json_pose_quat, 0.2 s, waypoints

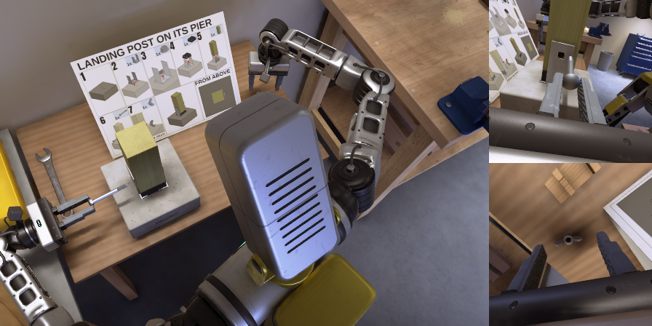R 458 -417 845, -4 5 -100, 67 74 1, 68. L 461 188 916, -23 -97 0, -97 23 -1, 21. Base. Camera -3 219 1914, 26 -35 -90, -69 -72 7
{"right": {"position": [0.458, -0.417, 0.845], "rotation": [0.025, -0.361, -0.932, -0.016], "gripper": 0.068}, "left": {"position": [0.461, 0.188, 0.916], "rotation": [0.553, 0.437, -0.554, 0.443], "gripper": 0.021}, "base": [0.000, 0.000, 0.000]}

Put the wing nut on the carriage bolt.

{"right": {"position": [0.465, -0.432, 0.831], "rotation": [0.002, -0.341, -0.940, -0.003]}, "left": {"position": [0.482, 0.179, 0.915], "rotation": [0.552, 0.437, -0.556, 0.442], "gripper": 0.000}}
